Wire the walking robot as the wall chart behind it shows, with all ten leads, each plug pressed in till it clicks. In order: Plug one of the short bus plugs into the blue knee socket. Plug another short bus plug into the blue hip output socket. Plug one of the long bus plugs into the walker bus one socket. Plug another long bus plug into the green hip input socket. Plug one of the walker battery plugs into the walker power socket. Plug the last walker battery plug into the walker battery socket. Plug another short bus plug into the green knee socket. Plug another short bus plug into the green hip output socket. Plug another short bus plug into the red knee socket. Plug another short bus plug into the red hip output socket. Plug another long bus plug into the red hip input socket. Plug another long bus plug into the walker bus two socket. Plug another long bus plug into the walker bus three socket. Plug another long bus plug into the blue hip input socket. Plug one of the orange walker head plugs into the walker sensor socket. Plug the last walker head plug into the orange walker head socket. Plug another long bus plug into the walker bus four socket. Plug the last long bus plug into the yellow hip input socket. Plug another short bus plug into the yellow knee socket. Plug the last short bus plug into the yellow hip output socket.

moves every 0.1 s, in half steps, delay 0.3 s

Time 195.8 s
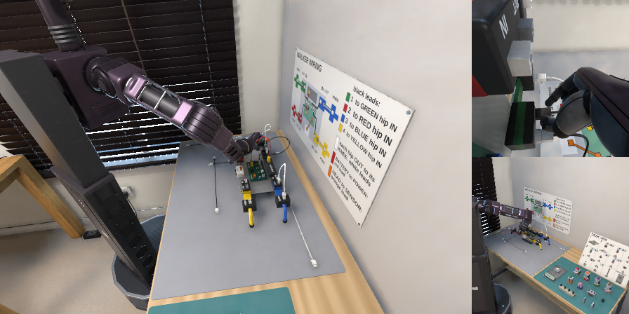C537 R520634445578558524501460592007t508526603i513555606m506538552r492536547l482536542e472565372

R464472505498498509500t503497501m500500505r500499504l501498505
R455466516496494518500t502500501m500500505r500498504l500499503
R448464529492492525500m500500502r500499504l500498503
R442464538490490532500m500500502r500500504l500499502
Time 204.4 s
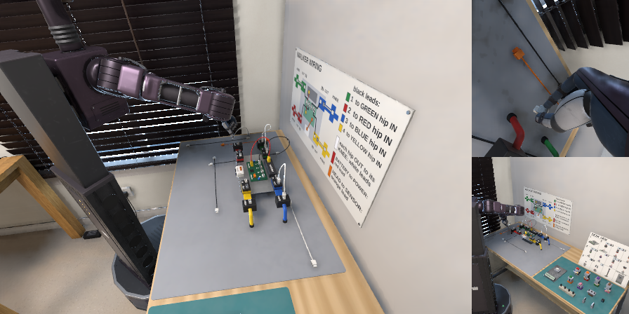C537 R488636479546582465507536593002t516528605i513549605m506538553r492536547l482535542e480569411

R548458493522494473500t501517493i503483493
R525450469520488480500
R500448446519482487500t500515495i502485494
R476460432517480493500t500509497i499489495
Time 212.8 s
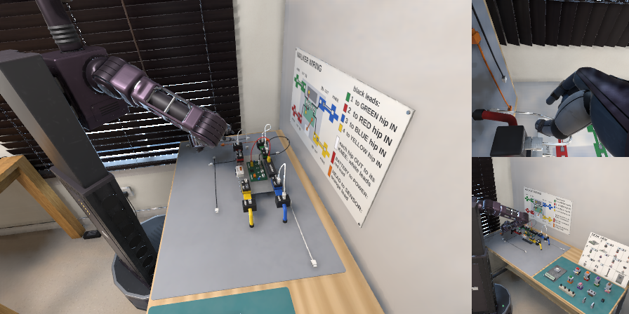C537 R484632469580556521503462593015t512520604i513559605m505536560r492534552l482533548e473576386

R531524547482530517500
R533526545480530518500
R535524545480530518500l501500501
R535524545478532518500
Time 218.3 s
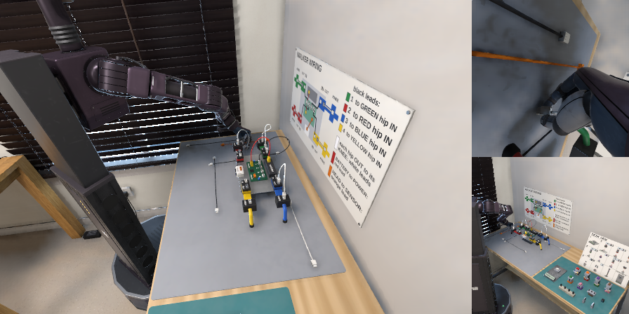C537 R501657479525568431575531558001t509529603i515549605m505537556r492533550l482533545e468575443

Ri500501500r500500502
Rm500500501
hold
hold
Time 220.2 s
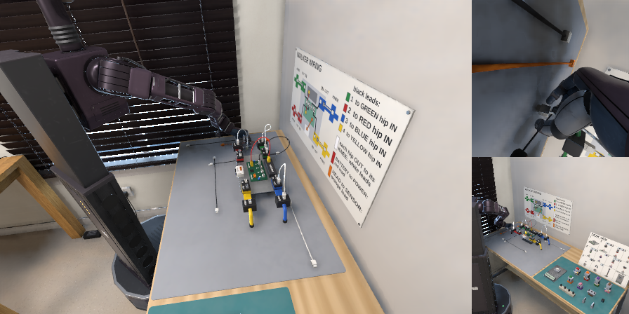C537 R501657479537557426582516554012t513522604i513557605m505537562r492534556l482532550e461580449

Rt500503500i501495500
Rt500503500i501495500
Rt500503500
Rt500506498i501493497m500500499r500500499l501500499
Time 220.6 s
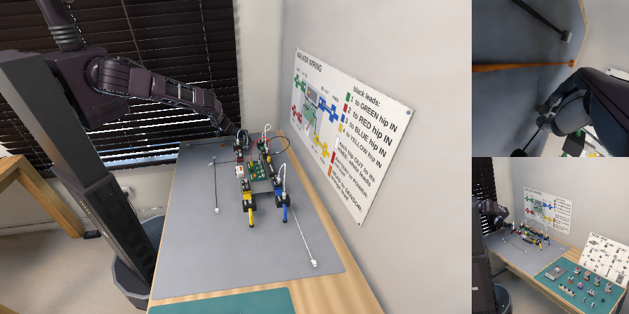C537 R501657479537557426582516554005t513525604i513551605m505537563r492534556l482532550e461580449

Rt501513496i502486494m500500497r500500497l501500498
Rt502520492i503480490
Ri503482492m500500497r500500498l501500498
Ri503481492m500500497r499500498l501500498
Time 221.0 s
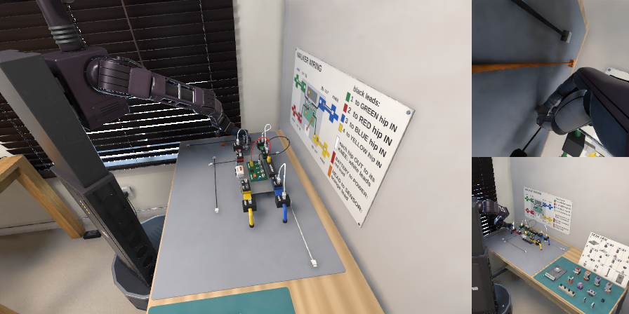C537 R501657479537557426582516554003t513526604i514549606m505537562r492534555l482532550e461580449

Ri501481491r499500498
Rt505518494m500500497r500500498l500500498
hold
Rt505519493m500500498r500500498l500500498
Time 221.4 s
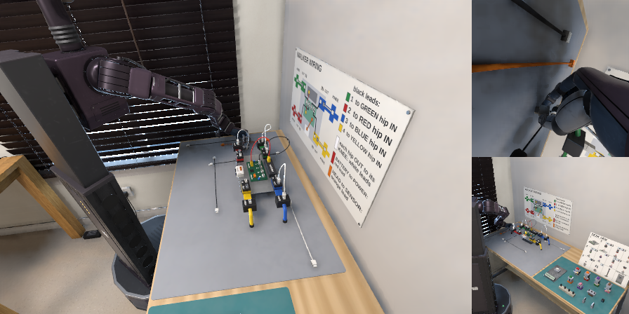C537 R501657479537557426582516554001t511528603i515548605m505537558r492534552l483532547e461580449

Rm500500498r500500498
hold
R496486501502494499500e513478503
R496470501502488501500m500501498r500501499l500501499e531454498
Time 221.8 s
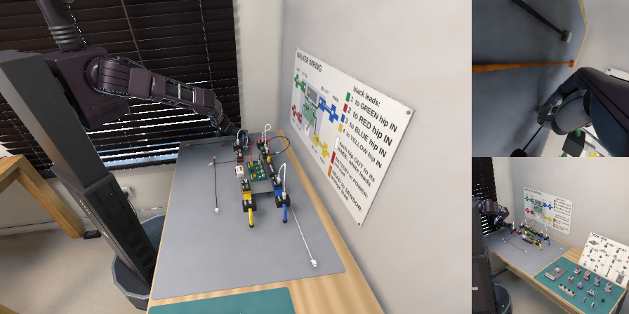C537 R501657479537557426582516554002t513527604i513547605m506537555r492534550l482532545e461580449

R496462499503480503500e543444484
R491464498505472505500e548450471
R489466499506466507500e545452461
R491470498506464509500i503482492r499501499l500501499e541458458
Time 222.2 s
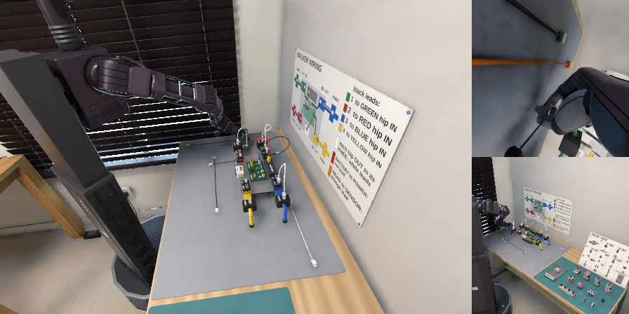C537 R501653479541558429579516559002t513527604i513547605m506538553r492534548l482533544e466573448

R491476498506464509500e535462460
R491478498508464506500
R489480499508464506500
R491480498508464508500i500481491r500501499l500501500
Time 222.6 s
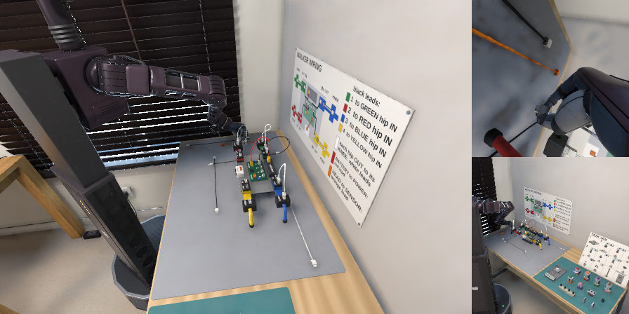C537 R500648479552562441564517575002t513527604i514547605m506538552r492535548l482534543e473566442

R491482498508464508500e523484440
R491482498508464508500t506519492e521494430
R491484496508464506500e518496427
R491484496508464506500
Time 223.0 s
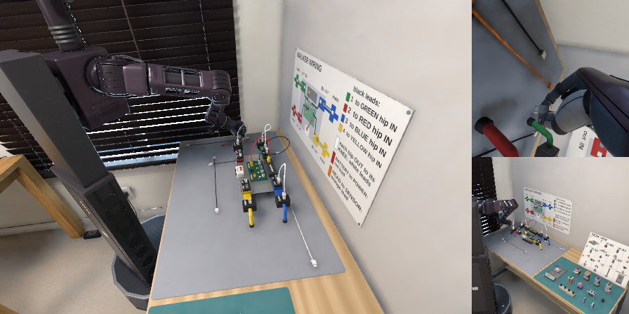C537 R498643480562569462539514591002t512528604i515548605m506538552r491536547l482535543e480559430

R490482494508464506500
R488482493508462506500t501519493
R485484490508462506500e506492430
R484482486507462504500
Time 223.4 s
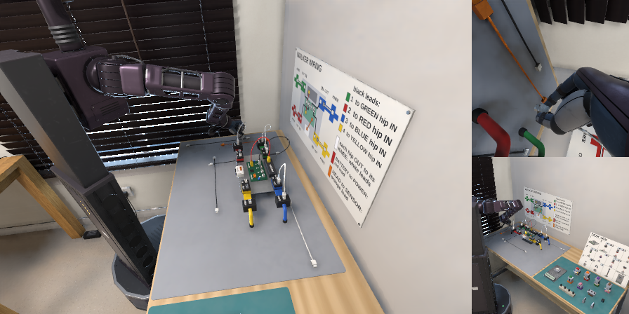C537 R497640480566573483514510598002t516528604i514548605m506538552r491536547l481535543e483558418

R480480480507462502500
R474480474506462500500
R461482463505466497500t499519492
R451482447506470492500
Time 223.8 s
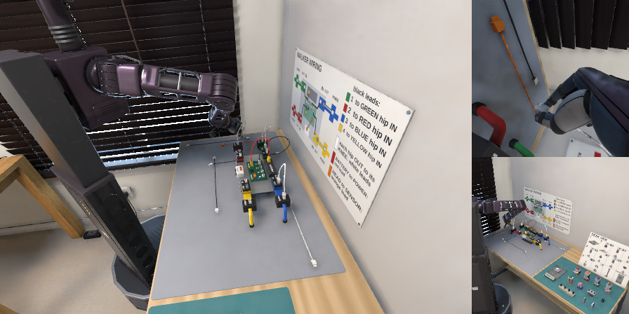C537 R494637479565576501491506599002t516528604i514548605m506538552r491536547l481535543e484556408

R448482431507480488500
R454480421508490485500
R473480422510504485500
R495482427511514487500
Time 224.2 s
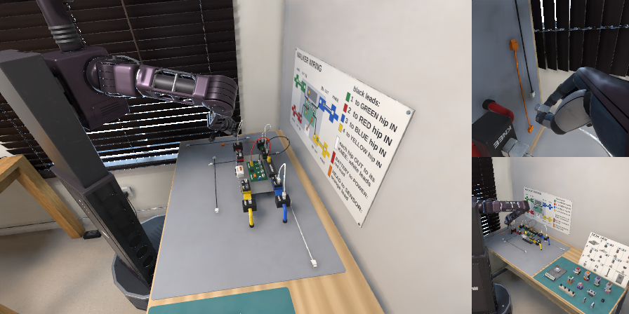C537 R486633470565573522465503594002t515528604i514548605m506538552r491536547l481535543e482554390

R513484439511522489500
R524486450510524491500
R528490459509524494500
R528494464507522496500
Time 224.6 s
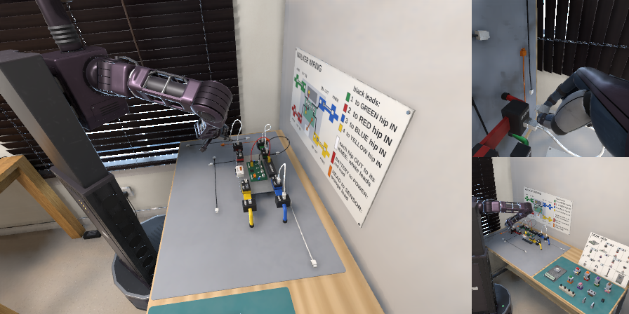C537 R482629456571565525467500594002t514528604i514548605m506538552r491536547l481535543e479553380

R525498469507520496500
R521504472505518497500
R516510481505514497500
R509518487503510497500
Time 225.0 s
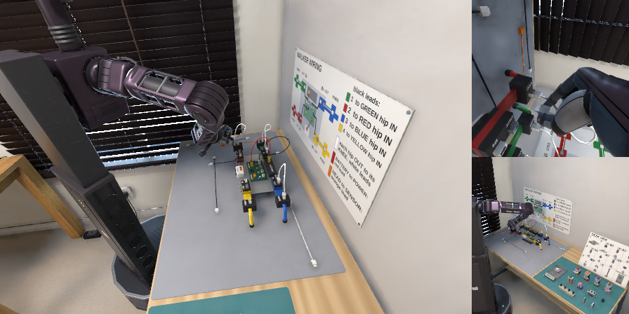C537 R487627447578561517482495598002t513528604i514548605m506538552r491536547l481535543e477551374

R505514495
hold
R498502501
hold
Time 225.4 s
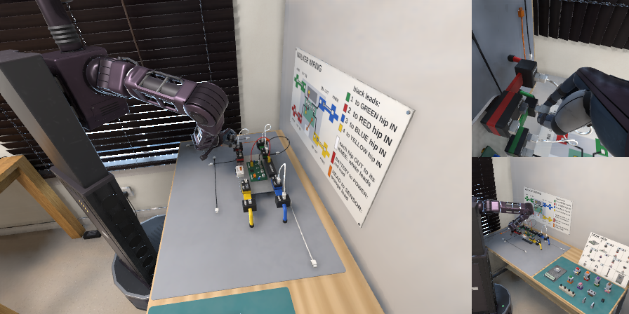C537 R491629442580558511493491599002t513528604i514548605m506538552r491536547l481535543e477553375

hold
hold
R501504504497502497500
R503508503495502495500
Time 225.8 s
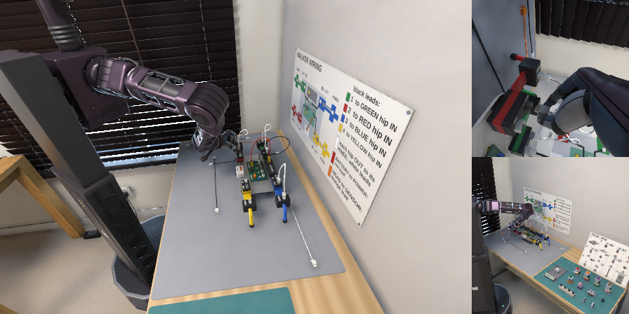C537 R492630442581558511493491599002t513528604i514548605m506538552r491536547l481535543e477553375

R503508503495500497500t503519493
hold
hold
hold
hold
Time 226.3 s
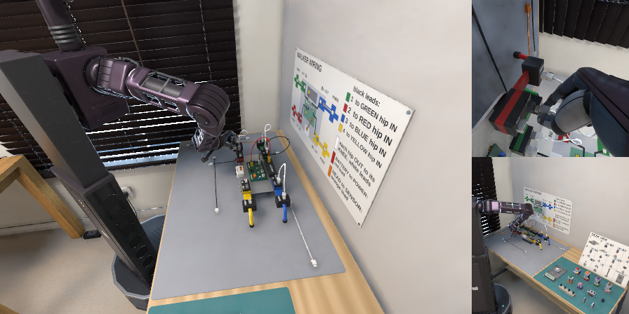C537 R492631442582557509493494600002t513528604i514548605m506538552r491536547l481535543e477554377

hold
R498500501
R498504501504502499500
R498508501511504501500
R498510501519506501500
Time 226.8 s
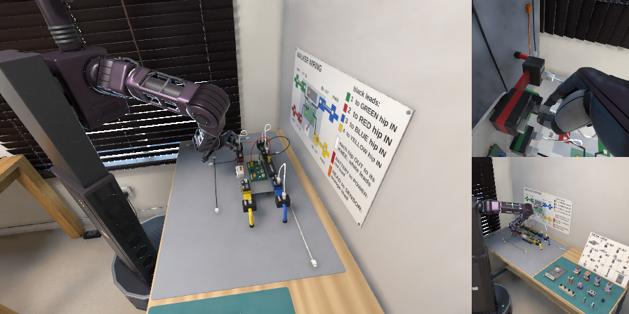C537 R492631442582557509493494600002t513528604i514548605m506538552r491536547l481535543e477554377

R498508501521506503500
R498506501515506502500
Rt507519493
hold
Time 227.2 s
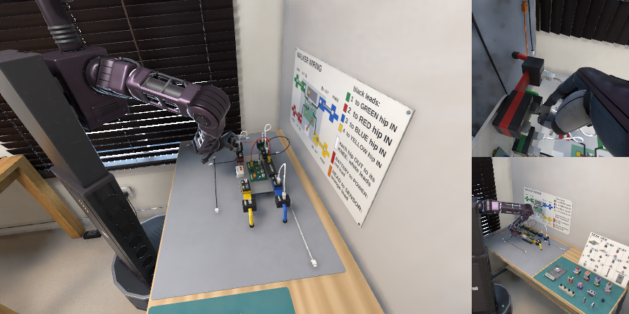C537 R492632442582557511496487599002t512528604i514548605m506538552r491536547l481535543e477556378

hold
R498504501502500499500
R498506501510502499500
R498508501519506501500
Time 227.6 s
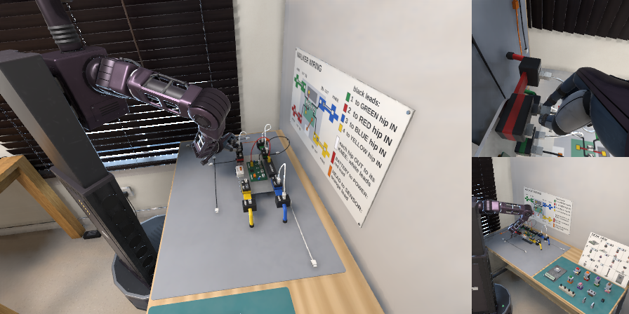C537 R492633442582556513498480598002t511528604i514548605m506538552r491536547l481535543e477557379

R498510501524508504500e495526503
R499512502526508503500e492530502
R499514502521506503500t509519493i503482492e492528502
R499512502515506502500e495522503
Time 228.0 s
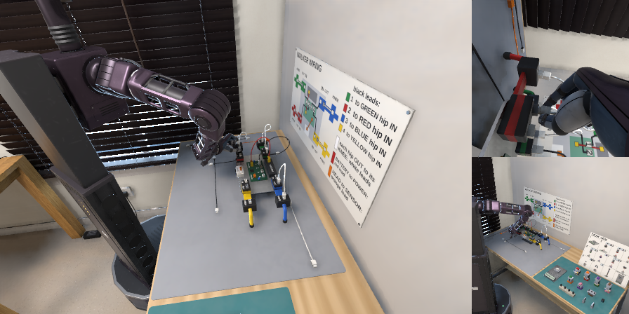C537 R492633442582555516501471596002t511528604i514548605m506538552r491536547l481535543e477560379

hold
Rt512519493
hold
hold
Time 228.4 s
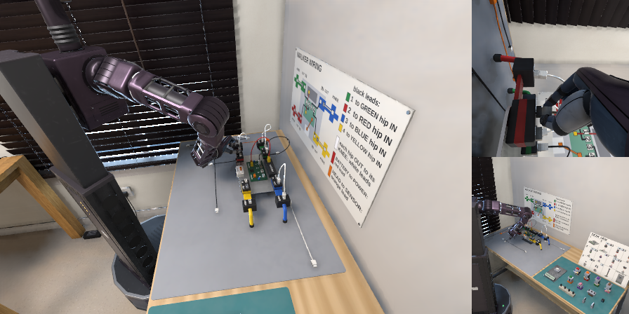C537 R492634442582554520506458591001t509529603i513548605m506538552r491536547l481535543e476564380

R501502502
R501496502t510514495i502485494
Rt504505499i501495499
Rt499499500i500501500
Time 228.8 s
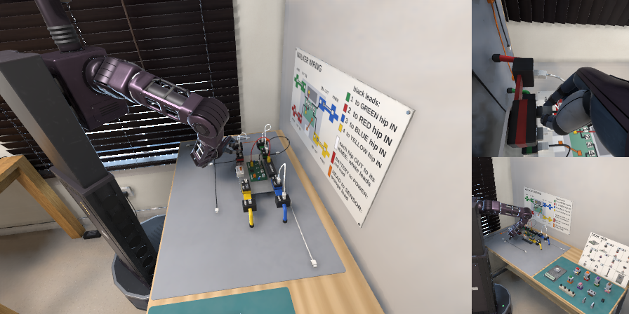C537 R492634442582554519506458591001t509529603i513549605m506538552r491536547l481535543e476564380

Rt499497500i500503500
Rt500496500i500504500
Ri499503500
Rt501499500i499503500m500500501r500499501l500500501
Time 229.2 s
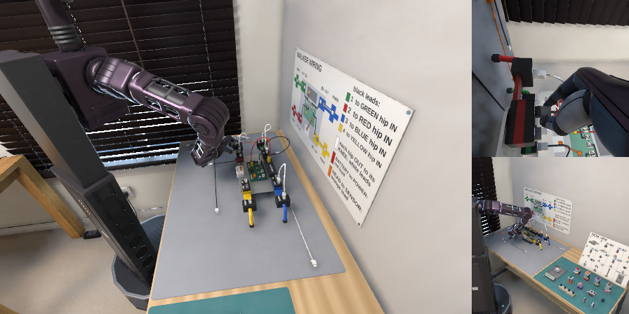C537 R492634442582554519506459591004t508527604i513550606m506538552r491536547l481535543e476563379

Rt502500500m500500502
Rr500500501
Rm500500502r500500501l500500501
Rr500500501
Rr500500501l500500501
Rm500499501r500500501
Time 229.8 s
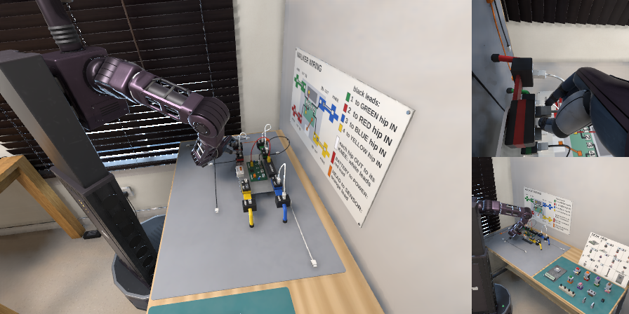C537 R492634442582554519506459591008t510525603i512555606m506538555r491536548l481535544e476563379

Rt500499501
R496496501498498499500r500499501
R492494500491498498500l501499500
R485488500484494500500t501500500m500500502r500500501l500500501
R479482497475492500500m500499503r500500502l501498503
R476478496474488505500t502498500i500502500m500499503r500500503l500499503
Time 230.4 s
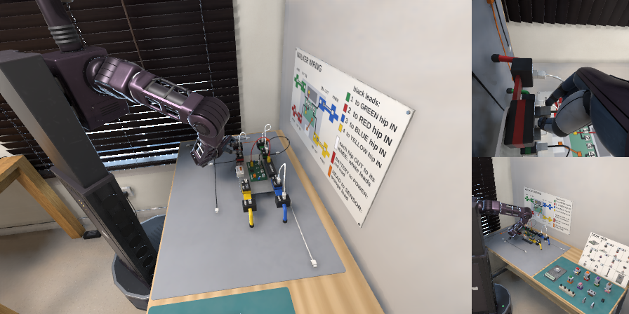C537 R492633442582554519505460591009t510524604i512555606m506537556r491535550l481535545e476563379

R478482496477488514500m500499503
R482486494480488526500r500500502l500500501
R486488493484488533500m500500502r500500502l501500501
R488490495489488538500
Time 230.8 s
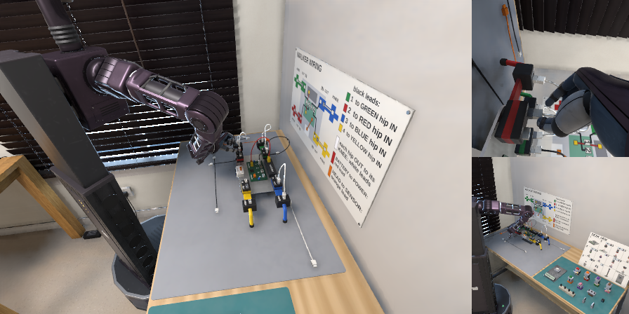C537 R488630441579559515500475597009t512523604i512556606m506536559r492535552l481534547e476558376

R491494496490488540500l500500501
R491494496488490540500m499501501r500499501
R489494497488490539500
R484494500489490538500m500501501
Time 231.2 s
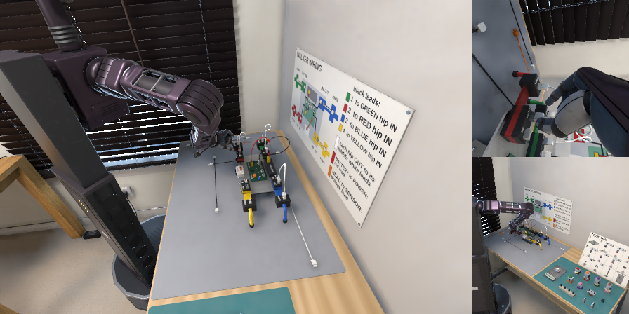C537 R484629439559579514496486599011t512522604i513557606m506536561r492535554l482534549e473547367

R479494506490488540500
R474494511489490538500
R473494514490490534500
R473496514492492531500
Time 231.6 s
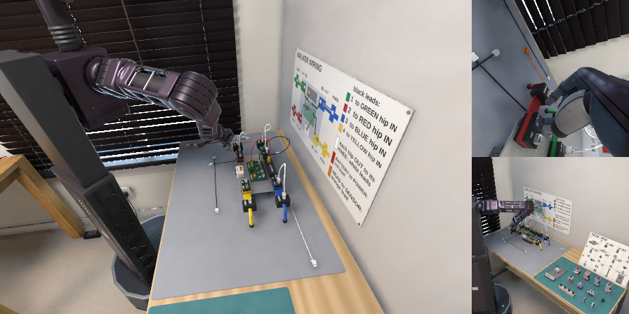C537 R481628439538592511493492599011t512522604i513557606m505536562r492534555l481534549e472542364

R473502515493492529500
R473508515493492527500
R475514515492494525500
R471528522491492529500
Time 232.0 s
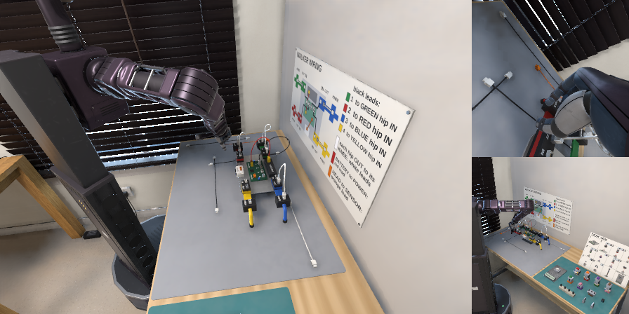C537 R476628441516599506488496599012t512522604i513557606m506537562r492534555l481534549e472541366

R467548530489490536500e507578527
R463562533489490538500e502596531
R465568530489490538500
R468562527493492529500
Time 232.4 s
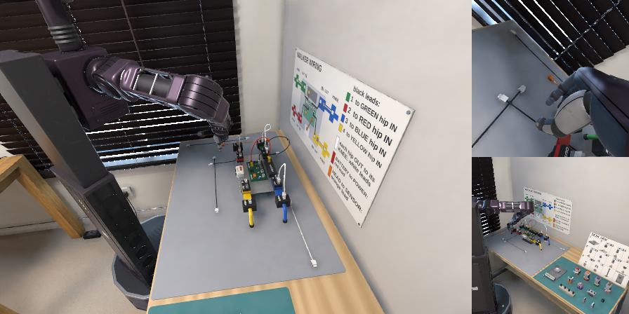C537 R469634445492600500482499598012t512522604i513557606m506537562r492534555l481534549e475550371

R472556518495494520500
R479544508
R486530504499498502500
R494514500
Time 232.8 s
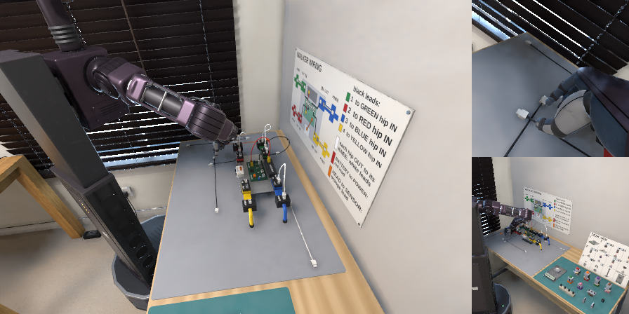C537 R463645450473596494477500597012t512522604i513557606m506537562r492534555l481534549e474565376

hold
R498500501
hold
hold
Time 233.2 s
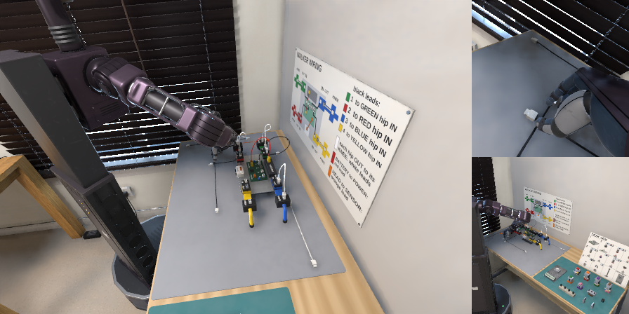C537 R460651450470595492475500597012t512522604i513557606m506537562r492534555l481534549e472571378

R496504501500502500500
R494512500500504500500
R491520498499506498500
R489524497499506498500
R489524497
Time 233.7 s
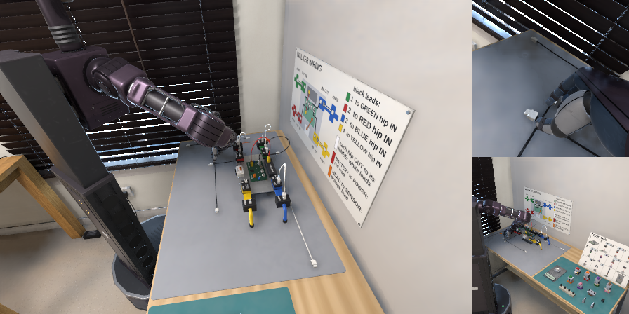C537 R460652450470595493477500597012t512522604i513557606m506537562r492534555l481534549e472572378

R489522499
R492516500
R494510502
R496506501
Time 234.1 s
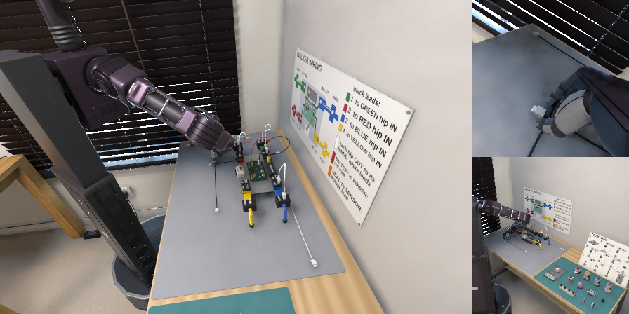C537 R458657449470595493479500598012t512522604i513557606m506537562r492534555l481534549e471574379

hold
Rt500505500i500494500l501499501
hold
Ri501493499
Rt500504500i501491499
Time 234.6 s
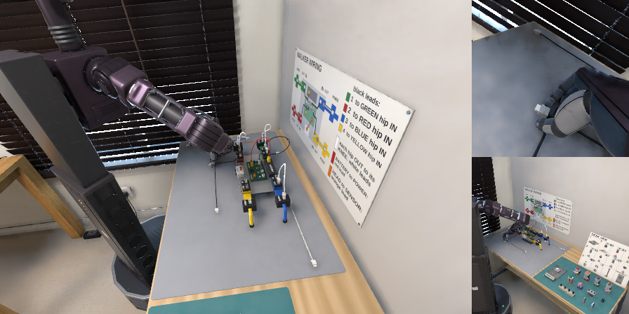C537 R457658449471595494479500598011t512522604i513557606m506537562r492534555l481533549e470575379

Rt500504500
Rt500504500
Rt501503499i501494498
Rt501509497i502488496m500500498r500500498l500500498
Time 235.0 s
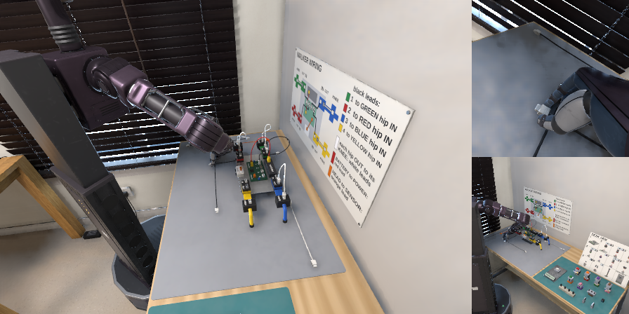C537 R457658450471595494479500598004t512527605i513552606m506537562r492534555l482533550e470575379

Rt502514494i503483493m500500497
Rr500500497l501500498
Rt501514495i503483494m500500497l501501498
Ri503484494r500500498
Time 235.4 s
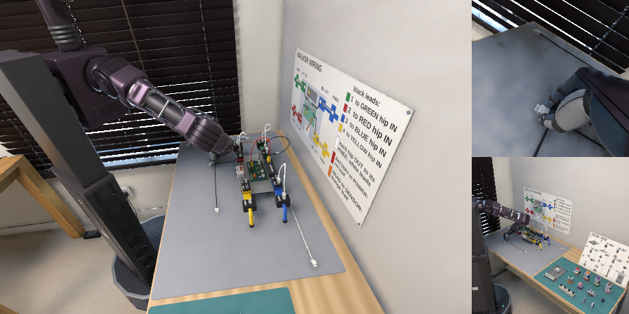C537 R457658449471595494479500598002t513529604i513550606m506537561r492534554l482533549e470575379

Rm500500497r500500498l500500498
hold
Rt502515495m500500497r500500498l500500498
hold
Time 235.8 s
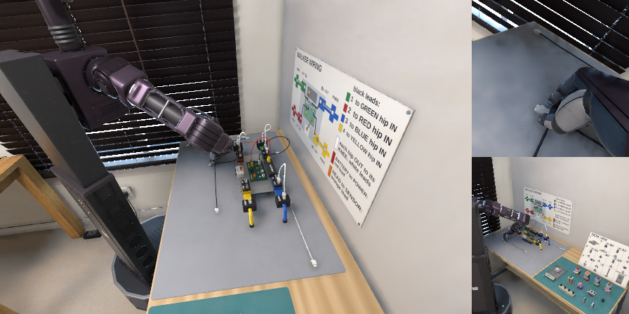C537 R457658449471595494479500598001t512529604i514549606m506537558r492534552l483533547e470576379

R494494500m500500498r500500498l500501498
R487480497502500499500
R474468497504500501500t502513496i501486495m500501498r500501498
R457464493507500502500t502508498i500491497l500501499
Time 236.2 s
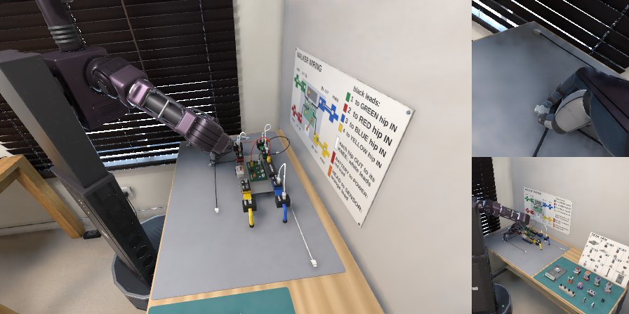C537 R457658449471595494479500598001t512529604i514549606m506537555r492533550l482533545e471575379

R437466490509500502500t502507499i500492498m500501500r500501500l500501500
R420468486511500503500t502507498m500500501r500502500
R410472483511500503500i501492497
R401474479514498505500m500499501
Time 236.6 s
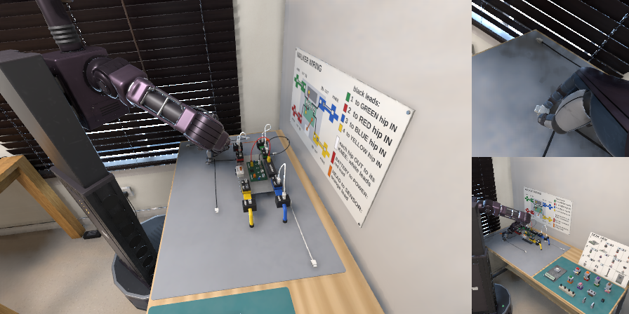C537 R451652448470595497479497598002t512528604i513549606m506538553r492534548l482535543e471570375

R403472472516496506500t501508498
R412468459516492506500r500500501
R429466451514488505500l500499501
R452468451511486503500t501509497i502491497
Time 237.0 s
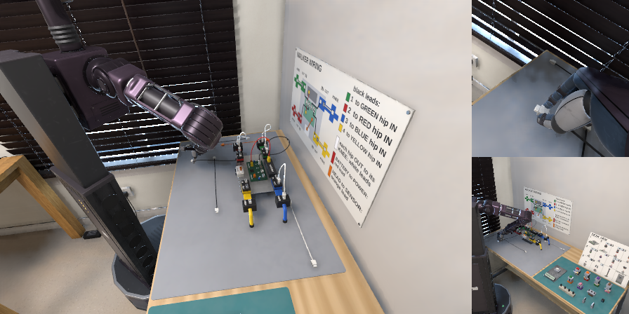C537 R433646444468595505479487597002t513528604i513549606m506537554r492536548l482535543e470567370

R469474454507488504500t501511497i502490497r499500499l501500500
R479474454507488504500t501512496i502488496m500501499l500501499
R485470444507484504500t501511497i501489497
R490464430507480504500t501509497i501490497r500500499
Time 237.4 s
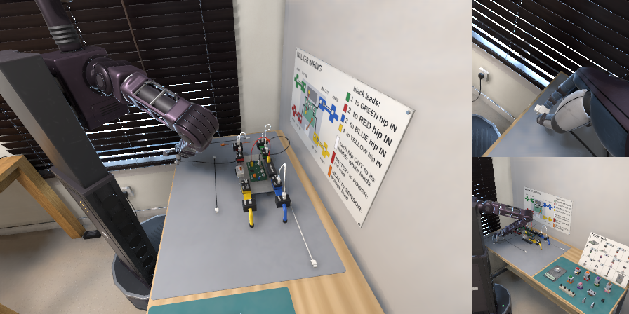C537 R421640434465593511472478593002t513528604i514549606m506537554r492536549l482534544e471559368

R497462420507478504500t501511497i502488496
R504462414507474504500t501512496i502487495
R513464410505472505500t501514495i502485494e487434481
R518466412503472505500t502516495i503484494e485438483
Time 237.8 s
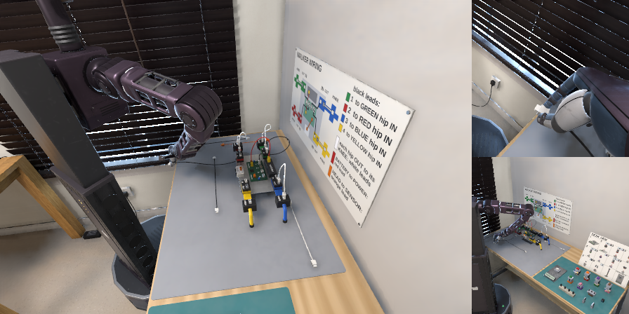C537 R420634424462592513464473589002t513528604i513549606m506538553r491536548l481535543e473550367

R522470411503474503500i503485494
R521478409501472502500
R523490409498472499500m500500499
R522504413497472495500
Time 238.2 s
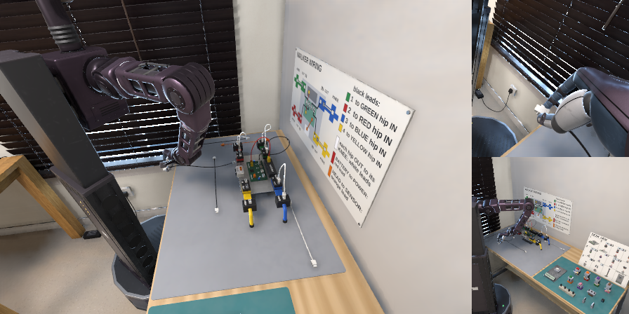C537 R422626406457590510450467580002t513528604i513549606m506538553r491536547l481535543e470536363

R521524422494474491500
R519544431490476486500
R515560448487482483500
R511566464487486483500
